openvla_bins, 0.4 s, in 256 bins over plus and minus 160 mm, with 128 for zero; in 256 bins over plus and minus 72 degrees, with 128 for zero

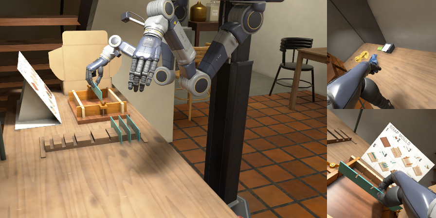R -347 -123 1625, -8 95 30, -88 7 -46, 0, tips 16 41 123, 22 53 125, 8 52 125, -9 41 58, -20 38 54. L -80 -86 991, -17 91 37, 17 -35 92, 96, tips 15 12 123, 21 -106 124, 4 -106 125, -13 -107 122, -28 -104 102. Base. Camera 1328, 3 -94 -34

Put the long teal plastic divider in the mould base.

128 136 130 128 128 129 0 128 128 128 128 128 128 128 128 128 128 128 128 128 128 128 128 128 128 128 128 128 255 128 128 128 128 128 128 128 128 128 128 128 128 128 128 128 128 128 128
